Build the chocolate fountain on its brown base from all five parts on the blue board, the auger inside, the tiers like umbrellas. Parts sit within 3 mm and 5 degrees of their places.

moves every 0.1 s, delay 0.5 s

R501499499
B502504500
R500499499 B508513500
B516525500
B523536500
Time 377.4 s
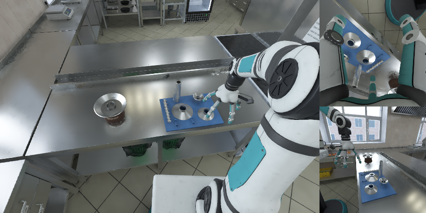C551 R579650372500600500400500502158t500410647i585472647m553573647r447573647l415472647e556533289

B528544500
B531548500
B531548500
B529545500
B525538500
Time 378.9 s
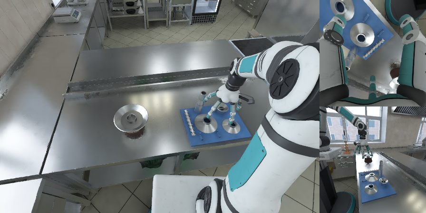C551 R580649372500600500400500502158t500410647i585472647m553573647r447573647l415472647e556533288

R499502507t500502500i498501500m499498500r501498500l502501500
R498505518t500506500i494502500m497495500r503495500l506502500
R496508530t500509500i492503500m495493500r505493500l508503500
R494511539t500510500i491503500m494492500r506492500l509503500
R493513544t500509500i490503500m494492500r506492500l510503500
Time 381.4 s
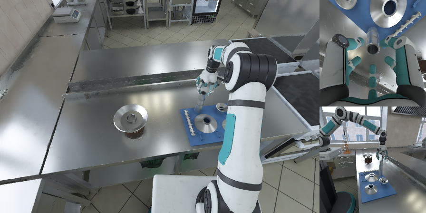C551 R571664421500600500400500502064t500457647i537488647m523531647r477531647l463488647e558560328

R499513500
R499522500t500503500i497501500m498497500r502498500l503501500
R500528500t500506500i493502500m496494500r504494500l507502500
R500526499t500509500i490503500m494492500r506492500l510503500
R501520498t500510500i489504500m493491500r507491500l511504500
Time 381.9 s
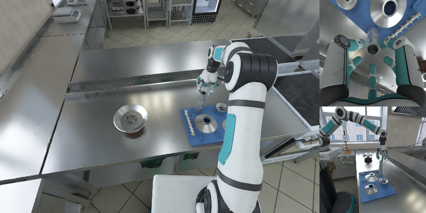C551 R571664421500600500400500502060t500461646i535489646m522530646r478530646l465489646e558560328

R501512498501500500500t500511500i489504500m493490500r507490500l511504500
Rt500511500i488504500m493490500r507490500l512504500
R500500499t500509500i499500499m499499499r504495499l501500499
Rt500504497i490503495m494492495r505493495l510503495
Rt500510493i482506489m489485489r510486489l518505489
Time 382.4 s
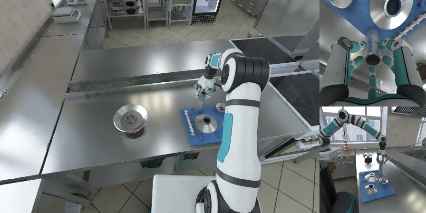C551 R571676421500600499400500502050t500467646i531490647m519526647r481526647l469490647e558565332

Rt500514491i477508486m486480486r513481486l523507486
Ri478508487m487481488r513482488l522507487
Rl522506488
R501495499i479508488m488482489r512483489
R501488499
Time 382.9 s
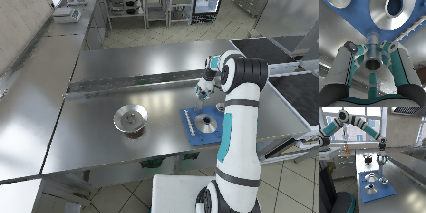C551 R571679421500600500400500502035t500475647i524492647m515521647r486520647l476493647e558566333

R501478499
R500469498
R500467499
R500474499
R501484499
R501493499
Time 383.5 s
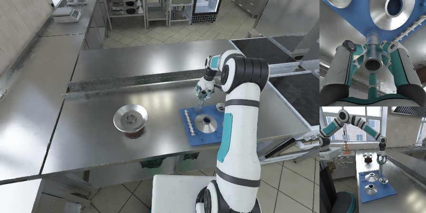C551 R571677421500600500400500502033t500475646i523492647m514520646r486519646l476493647e558565332

hold
hold
hold
hold
hold
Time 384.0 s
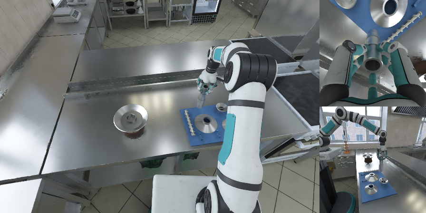C551 R571664421500600500400500502033t500475646i523492647m514520646r486519646l476493647e558560328

R500498498
hold
Ri479509488l522505488
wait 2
R496489498
R490481496
R475481491
R461487487
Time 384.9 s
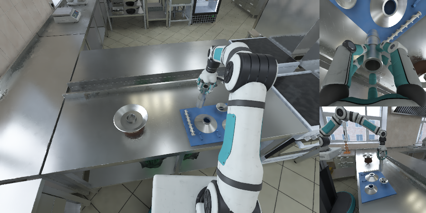C551 R571664421500600500400500502033t500475646i524492647m514520646r486519646l476493647e558560328

R451490485m489481489r513484489l522505488
R448492484
R448492484
R449491484
R449491484
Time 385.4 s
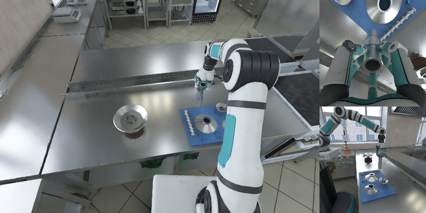C551 R563658418500600500400500502033t500475646i524492647m514520646r486519646l476493647e555556325

R448491484
R448492484
R449491484
R449491484
R449491484
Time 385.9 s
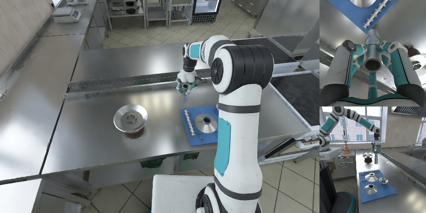C551 R534654410501600501400501502033t500475646i524492647m514520646r486519646l476493647e544549317

R449491484
R449491484
R449491484
R449491484
R449492483
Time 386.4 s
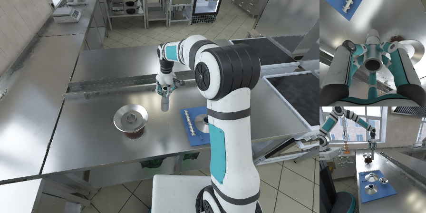C551 R505650401501600500400501502033t500475646i524492647m514520646r486519646l476493647e534546312

R449492484
R452493485
R459496487
R473504490
R487511494
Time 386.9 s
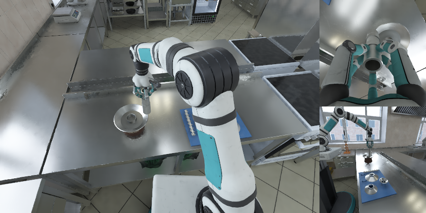C551 R476647393501600500400501502033t500475646i524492647m514520646r486519646l476493647e523547309

R496508497t500515492i479509488m490481489r512484490l522504488
R500501499
hold
R502498499
hold
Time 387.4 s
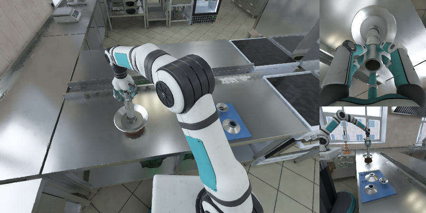C551 R455647386501600500400501502033t500475646i524492647m514520646r486519646l476493647e514551308

hold
hold
R502497499
hold
hold
hold
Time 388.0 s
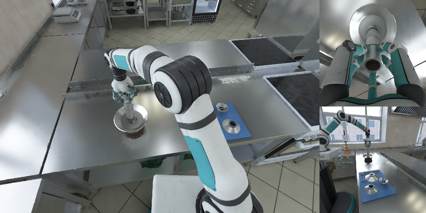C551 R454649386500600500400500502033t500475646i524492647m515520647r486520646l477492647e512552309

R502505498
R502512498
R502515498499500500500
R501515499
R501513499
R501510498
R501505498
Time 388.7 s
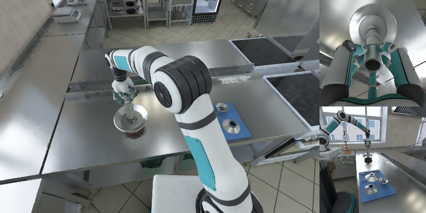C551 R454651386500600500400500502033t500475646i524492647m515520647r486520646l477492647e512552309

hold
hold
R502499499t500511495i484508491m493485492r509488493l517503492
Rt500504499i494503498m497495498r503496498l506501498
R501499499500499500500t500499500i500500501m500501500r499500500l499500500
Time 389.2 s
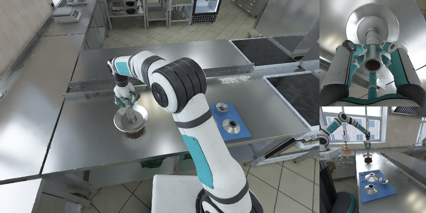C551 R454658386500600499400500502033t500475646i524492647m515520647r486520646l477492647e511555311

Ri501500500
Rt500499499m500500499r500500499
Ri500500499m501500500r500501500l500500499
Rt500497500i502499499m502502500r499502500l498499500
Rt500493500i507498499m505506500r495507500l492497500
Rt500490501i511496499m506509500r494508500l490496500
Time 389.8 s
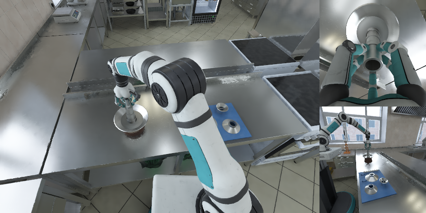C551 R454659386500600499400500501036t500474647i525492648m515522647r485521647l475492647e511555312

Rt500489500i512496500m507509500r493510500l489496500
Rt500489500i511497500m506509500r493509500l489496500
Rt500489500i510497500m506509500r493510500l489497500
Ri507498500m505507500r494507500
hold
R501498499l498499500
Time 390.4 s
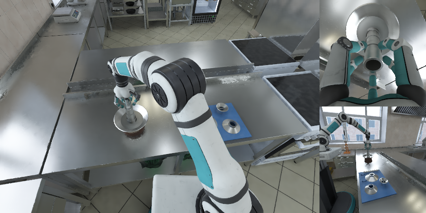C551 R454659386500600499400500501053t500465647i533489646m520528647r480527647l467489647e511555312

R502490499
R504479498
R511470499
R520467499
R532478500
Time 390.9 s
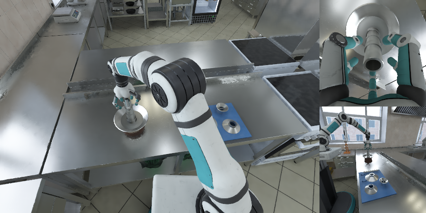C551 R454659386500600499400500501079t500452647i545485647m528538647r472538647l455486647e511555312

R543495501500499500500
R548510501
R549518501
R549521501
R548522501
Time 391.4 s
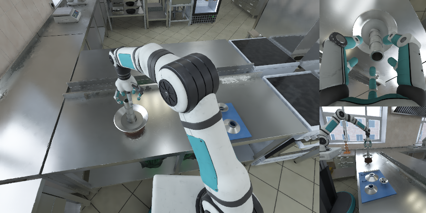C551 R459648386500600499400500501080t500452647i545485647m528539647r472538647l455485647e515550308

R548522501
R549522500501500500500
R549522500
R549522501
R548522501
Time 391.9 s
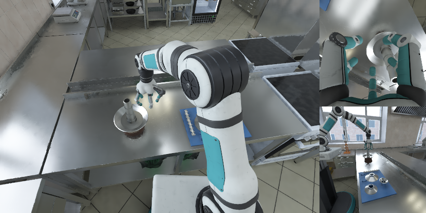C551 R484653388500600499400500500080t500452647i545485647m528539647r472538647l455485647e525545307

R548522501
R548522501
R549522500
R549522500
R548521501
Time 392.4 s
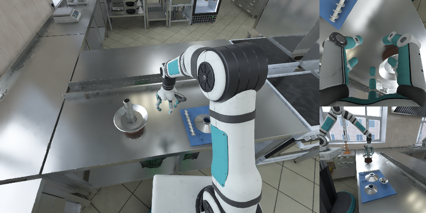C551 R510666389499600500400499500080t500452647i545485647m528539647r472538647l455485647e534544309

R548522501
R549522501
R549522501
R548522501
R548522501
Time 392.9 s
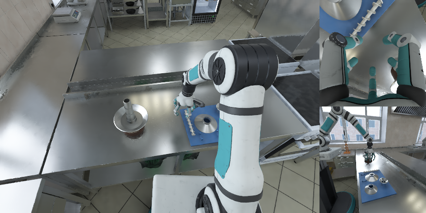C551 R539680390499600500400499500080t500452647i545485647m528539647r472538647l455485647e544547315

R547521500
R538517500
R527512500
R515506500
hold
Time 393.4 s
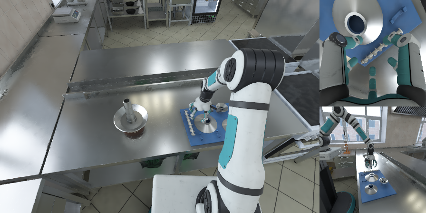C551 R565693392499600500400499500080t500452647i545485647m528539647r472538647l455485647e555554323

R500499499
hold
hold
hold
hold
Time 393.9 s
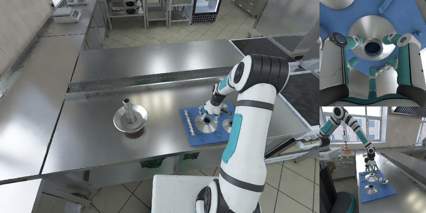C551 R580701392499600500400499500080t500452647i545485647m528539647r472538647l455485647e564561327

R499500499
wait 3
R500508500501501500500t500503500i497501500m498497500r502498500l503501500
R501517500t500506500i494502500m496494500r504495500l506502500
R501519500t500509500i491503500m494492500r506492500l509503500
R501516499t500511500i490503500m494491500r507491500l511504500
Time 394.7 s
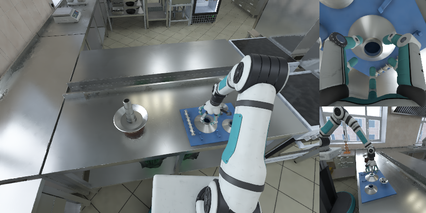C551 R580701392500600500400500500080t500452647i545485647m528539647r472538647l455485647e564561327

R500509499t500511500i489503500m493491500r507491500l511504500
Rt500511500i489504500m493490500r507491500l511504500
Rt500501500i497501500m499498499r503495500l502500499
Rt500506497i492503496m494492496r505493496l509503496
Rt500512494i484505492m489485491r510486492l518505491
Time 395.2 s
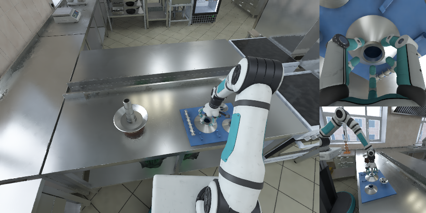C551 R580708393500600501400500501065t500460647i539487647m524533647r476533647l461487647e565565330

Rt500517492i478507489m486480489r513482489l523508489
Rt500516493m487481490l522507490
Ri480507491
Rr512483491
R500495499
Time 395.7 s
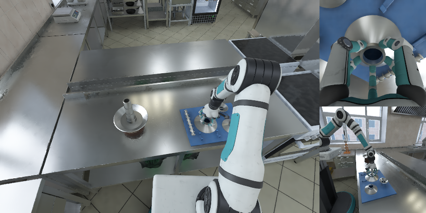C551 R580709393500600501400500501054t500465647i533489647m521529647r480528647l466489647e565566331

R500488499
R500479499
R501470499
R501469500
R500475499
R500485499499500500500
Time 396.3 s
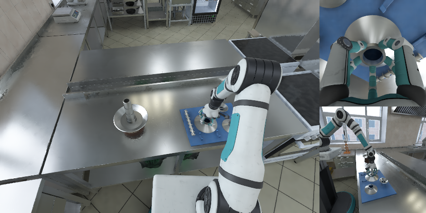C551 R580708392500600501400500501052t500466646i533489646m520528647r480527646l467490646e565566331

hold
hold
Ri480508491l522505490
R500498499
R495495498
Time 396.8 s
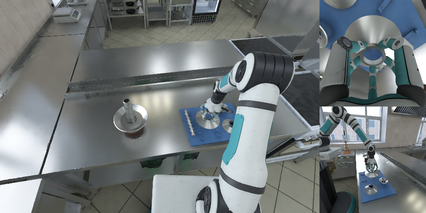C551 R580695393500600501400500501052t500466646i533489646m520528647r480527646l467490646e564558325

R486490498
R474484498
R462478498
R455474497
R453472497
R453472497
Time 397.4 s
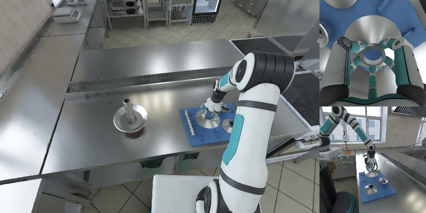C551 R580694392500600500400500501052t500466646i533489646m520528647r480527646l467489646e563557324

R454473497
R454473497
R454473497m489480490
R454472497
R454472497
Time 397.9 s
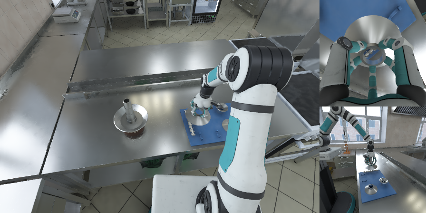C551 R559682391500600500400500501052t500466646i533489646m520528647r480527646l467489646e553549317

R454473497
R454473497
R454472497
R454472497
R454473497
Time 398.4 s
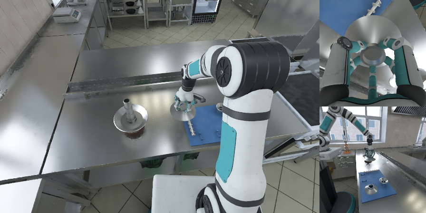C551 R535669390501600500400501501052t500466646i533489646m520528647r480527646l467489646e542543309

R454473497
R454473497
R454473497
R455472497
R455472497
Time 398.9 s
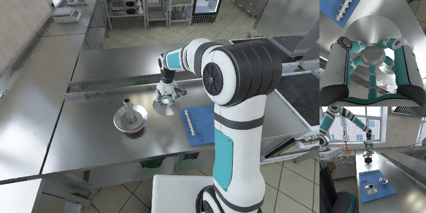C551 R507653389501600500400501501052t500466646i533489646m520528647r480527646l467489646e534541304

R454474497
R454476496
R458487497501500501500
R467504497
R479517498
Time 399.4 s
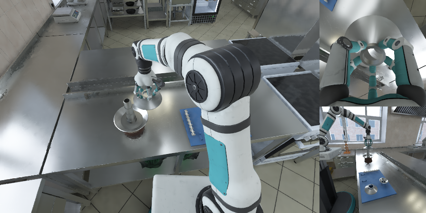C551 R480638387501600500400501501052t500466646i533489646m520528647r480527646l467489646e526542302

R490522499
R498517499
R501507498
Rl522504491
hold
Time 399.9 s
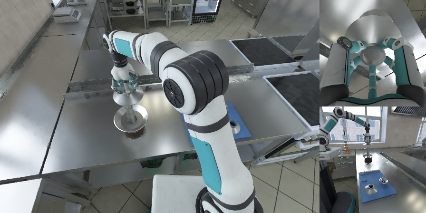C551 R457631386500600501400500501052t500466646i533489646m520528647r480527646l467489646e516547305

hold
hold
hold
R502498499
R503498499
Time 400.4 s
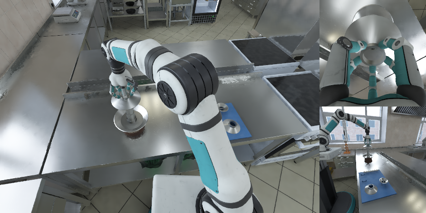C551 R454638386500600501400500501052t500466646i533489646m520528647r480527646l467489646e514550307

hold
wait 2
R501507498
R501517498
R501524499
R501528499
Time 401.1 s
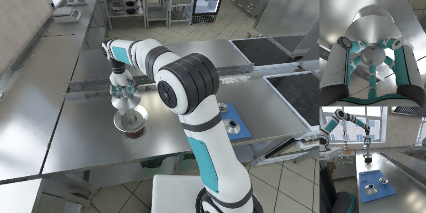C551 R454638386500600501400500501052t500466646i533489646m520528647r480527646l467489646e514549307

R501530498
R501527498500500500500
R501521498
R501515499
R501513499
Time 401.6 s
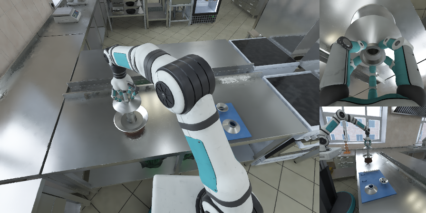C551 R454647386500600501400500501052t500466646i533489646m520528647r480527646l467489646e513551308

R502514499
R502517499
R501519499
R501519498
R501516498
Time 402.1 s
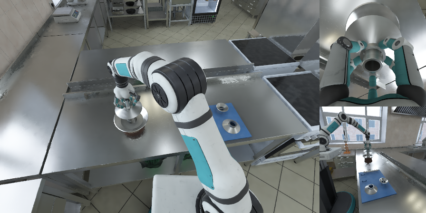C551 R454660386500600501400500501052t500466646i533489646m520528647r480527646l467489646e511555311

R501513499
R501510499
R501504499
hold
hold
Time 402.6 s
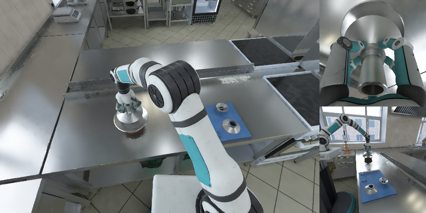C551 R454671386500600501400500501052t500466646i533489646m520528647r480527646l467489646e509558314

R501500499t500508497i489504496m495489496r506491496l511502496
Rt500499500i499500500m500499500r500499500l501500500
Ri501500500m500501500r500501500l499500500
Rm500501500r500501500
Rt500500499r500501500
Rt500499500i501500500m501500500r499501500l499500500
Rt500495500i504499500m503504500r497504500l495498500
R501500499500499500500t500491500i509498499m506507499r495507499l491497499
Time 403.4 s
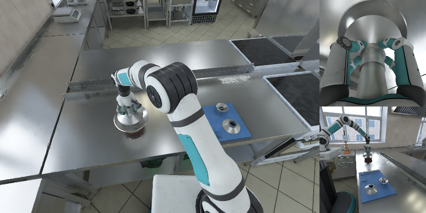C551 R454675386500600501400500501053t500465646i533489646m521528647r480527646l467489647e508560315

Rt500491500i509498500m505507500r495507500l491497500
Rt500495500i506498500l495498500
Ri502499500m501502500
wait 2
R502488498
R502475498
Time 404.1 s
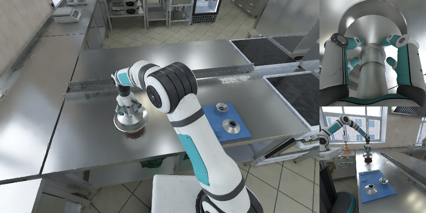C551 R454675386500600501400500501073t500455646i543486646m526536647r474535646l457486646e508560315

R502459499
R503449499
R510446499
R520451499
R534464499
R545480499
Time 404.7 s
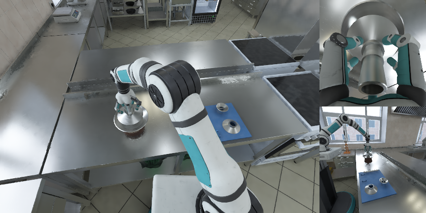C551 R454668386500600501400500501075t500454646i544486646m527537647r473537647l457486647e509558313

R552497499
R554509499
R553516498
R552519498
R552519498
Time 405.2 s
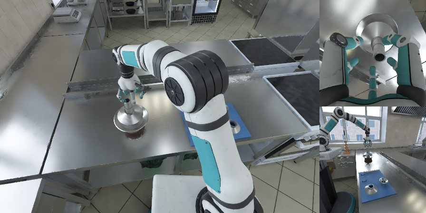C551 R463645386500600501400500501075t500454646i544486646m527537647r473537647l457486647e518547306

R552519499500500499500
R552519499
R552519499
R553519498
R553519498
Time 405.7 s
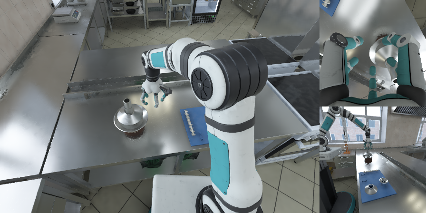C551 R494651386499600501400499501075t500454646i544486646m527537647r473537647l457486647e530541303

R552519499
R552519499
R552520498
R552519499
R552519499
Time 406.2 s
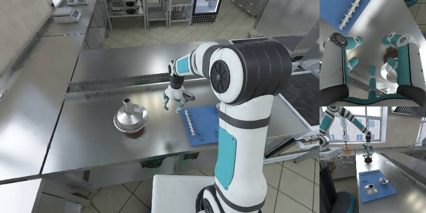C551 R523662386500600500400500500075t500454646i544486646m527537647r473537647l457486647e539540304

R552520498
R552519498500500499500
R552519499
R552519499
R552519499
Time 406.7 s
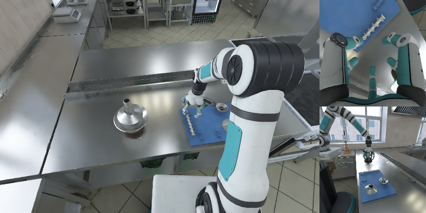C551 R551673387500600500400500500075t500454646i544486646m527537647r473537647l457486647e548543309

R552519499
R552520498
R552520499
R551519499
R551519499
